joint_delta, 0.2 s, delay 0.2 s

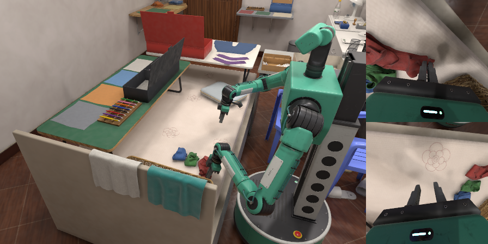R joints 35 47 -53 121 50 -93 45, 483 -217 171, 16 5 -99, -22 97 1, 35. L joints 15 28 -51 108 11 -90 77, 467 158 17, 29 13 -95, -42 91 -1, 4. Torso joints 488. Base. Camera 264 1228 1150, 26 -78 -57, -95 -32 0

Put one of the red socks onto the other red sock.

L505496499503499487499500 B500500500
